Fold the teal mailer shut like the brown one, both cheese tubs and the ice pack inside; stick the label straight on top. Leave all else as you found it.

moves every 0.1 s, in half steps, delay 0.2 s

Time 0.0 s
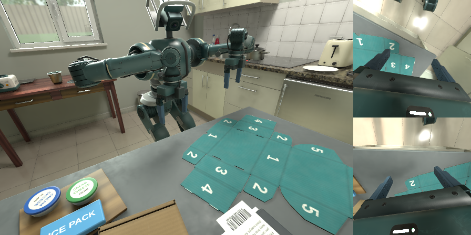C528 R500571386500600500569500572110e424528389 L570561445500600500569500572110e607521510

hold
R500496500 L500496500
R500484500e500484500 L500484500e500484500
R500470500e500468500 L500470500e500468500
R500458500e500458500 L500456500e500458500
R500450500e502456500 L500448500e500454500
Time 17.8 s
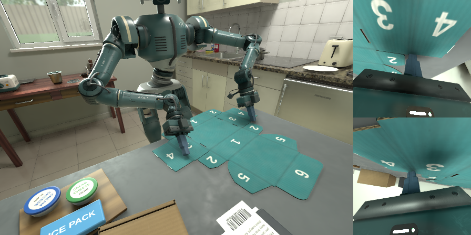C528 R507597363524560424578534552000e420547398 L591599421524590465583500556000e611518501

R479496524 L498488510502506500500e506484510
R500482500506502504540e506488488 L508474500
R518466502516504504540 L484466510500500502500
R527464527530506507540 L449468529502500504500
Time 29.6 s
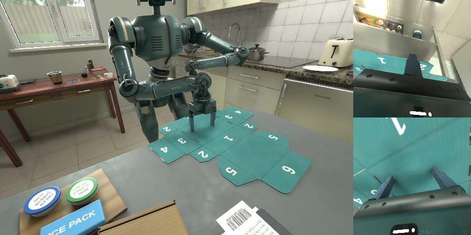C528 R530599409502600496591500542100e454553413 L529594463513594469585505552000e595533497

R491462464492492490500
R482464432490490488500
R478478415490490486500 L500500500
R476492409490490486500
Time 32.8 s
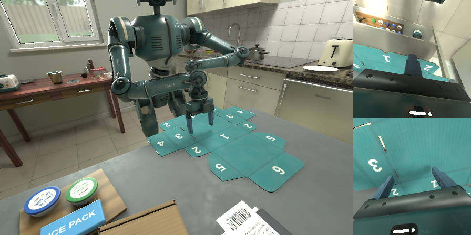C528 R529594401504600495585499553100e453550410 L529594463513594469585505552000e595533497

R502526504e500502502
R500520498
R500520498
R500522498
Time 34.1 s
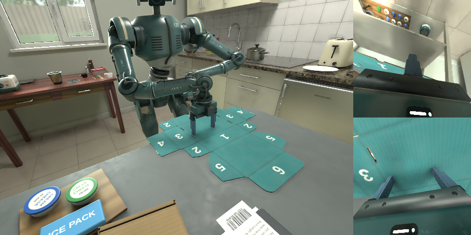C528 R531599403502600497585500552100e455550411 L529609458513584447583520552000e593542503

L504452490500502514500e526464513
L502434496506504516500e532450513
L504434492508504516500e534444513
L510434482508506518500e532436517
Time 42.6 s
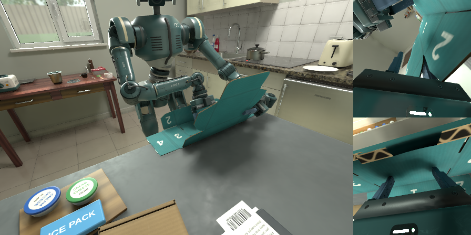C528 R539598414525588459585500552100e453556416 L567575407414495449544544422042e579555498

L490528514493506466500e519498530
L492528516493506466488
L494522512491506468500
L494520510489504468488
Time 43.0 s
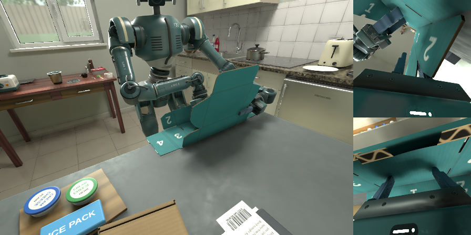C528 R539598414525588459585500552100e453556416 L564580410413514452549525417026e582555503

L496518508487502468500
L498516506487502470500
L498512498492500480500
L498506492500500492500
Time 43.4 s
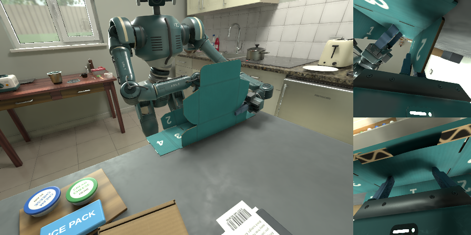C528 R539598414525588459585500552100e453556416 L564583412417529452551504414010e585555509

L498504492
hold
hold
L496504496502500498491
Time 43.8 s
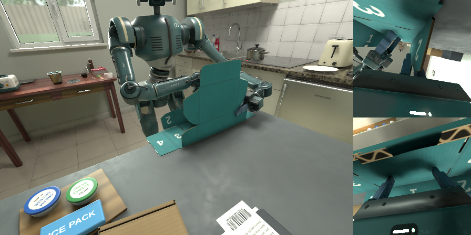C528 R539598414525588459585500552100e453556416 L564584412419533452551500414009e585555509

hold
hold
L494504496502500500500
hold
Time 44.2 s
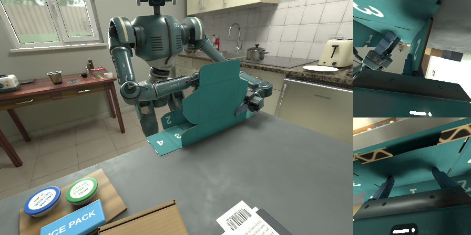C528 R539598414525588459585500552100e453556416 L564584412419533451551499414003e585555509

L494508496
L494510498
L494512498
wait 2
R500510500
R496492500504500502460
R484460492506500500460e486484480
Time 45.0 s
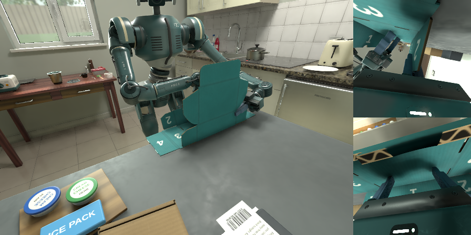C528 R539598414525588459585500552100e453556416 L564584412419533451551499414003e585555509

R468432481508500494460e465476467
R447444469514498486460
R431470460522496481460
R425486456527496477460
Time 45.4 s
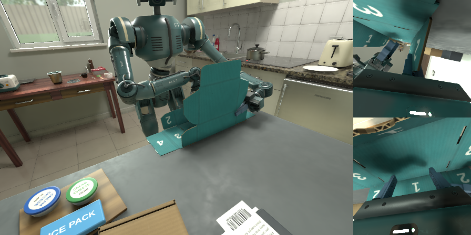C528 R534588411528589464585495552076e444553410 L564584412419533452551499414003e585555508

R423490454527496477460
R423492456525496477460
R423492456525496477460
R423492456527496477464
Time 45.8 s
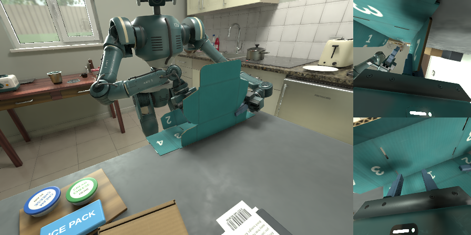C528 R517585402544588482581471551040e416549409 L564584412419533452551499414003e585555508

R425490452527496477500
R433492446527496477500
R449494439527496477500
R486498428525496477500
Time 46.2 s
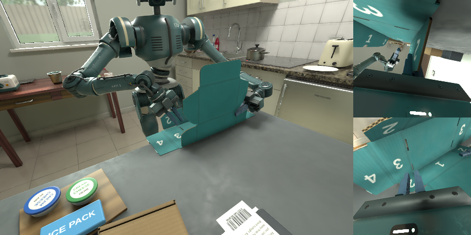C528 R501583392559581500572447546004e394540413 L564584412419532452551499414003e585555508

R526504423521496478500
R552508423512496488500
R560512431504498496500e585516466
R553526473
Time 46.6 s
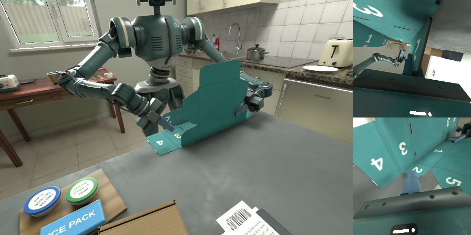C528 R500583376571568514560429537000e402544410 L564584412419532452551499414003e585555508

R534540519496502504500
R503534546486506508500
R477516557478510511500
R477510559474512513500
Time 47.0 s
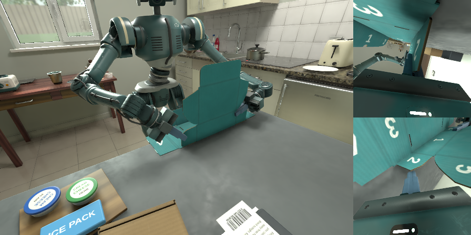C528 R509589373571569513561430538000e407546410 L564584412419533452551499414003e585555508

R493512558472512515500
R511512556472512515500
R523510555474510513500
R539508553480508510500
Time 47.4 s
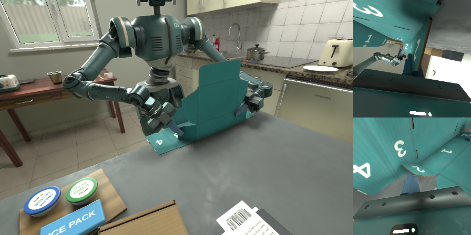C528 R506590385563577491571446545000e399545413 L564584412418532452550499414003e585555508

R555502547486506506500
R567500532
R574500514
R574500488
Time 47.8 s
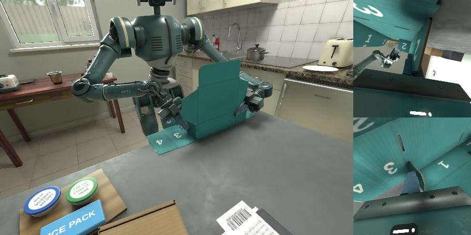C528 R515591396558578477577457547000e410554415 L564584412418532452550499414003e585555508

R563498475
R508498500502500502500
R451500535
R419500544502498500500
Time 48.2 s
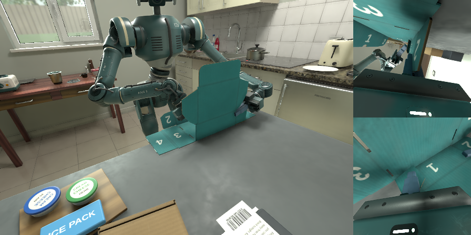C528 R529591395557579478577457547000e422556413 L564584412418532452551500414003e585555508

R411500534502498500500
R408500510502498502500e406458508
R404498492
R404498482504500502500
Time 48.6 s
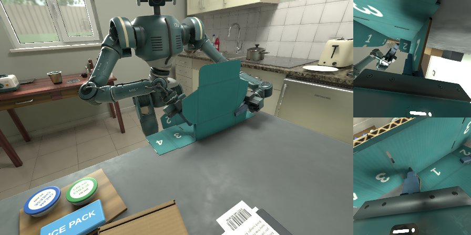C528 R512591403557579479577457547000e402551416 L564584412419532452551499414003e585555508

R404500484504500502500
R408500494504498502500
R412502510
R429508540502498502500
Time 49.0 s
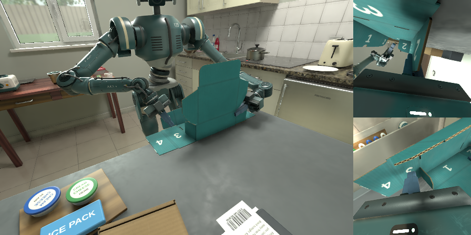C528 R490590400556581481577457547000e383536419 L564584412419532452551499414003e585555508

R456512567502498502500
R508514566
R553510547502500502500
R560496503
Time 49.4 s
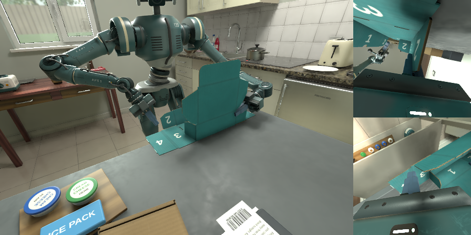C528 R478592410555582483577458548000e376530424 L564584412419533452551499414003e585555508

R549482463500500500500
R551476453498502498500
R563478467496502496500e555536475
R570482490e564544480
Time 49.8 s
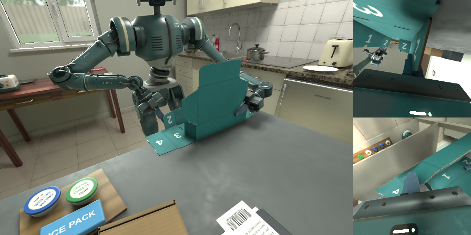C528 R490590409555582483578458547000e386541420 L564584412419532452551500414003e585555508

R572488508496502498500e570550488
R567496528494502498500e568550500
R557504545494502496500e558548509
R539512559
